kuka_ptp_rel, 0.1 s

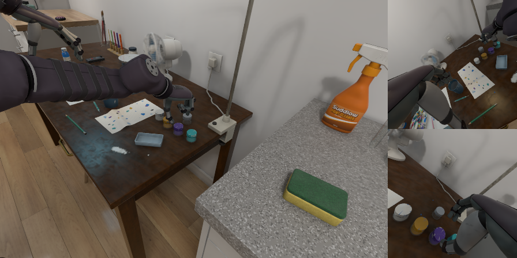R joints -8 73 4 46 -63 25 49, 910 -92 82, 18 0 -98, 98 0 18, 52, tips 15 8 140, 24 76 141, 6 75 140, -9 32 70, -22 32 63. L joints -13 18 -3 109 -53 27 46, 653 196 245, 0 0 -100, -100 0 0, 114, tips 15 24 137, 21 -109 141, 4 -109 141, -13 -110 136, -28 -111 118. Torso joints 457. Camera 512 -528 485, 59 53 -61, 71 -70 7

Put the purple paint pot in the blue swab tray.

R: PTP_REL {A1 0.10, A2 0.37, A3 0.36, A4 -0.63, A5 0.09, A6 0.25, A7 -0.45}
R: GRIP(52.3)
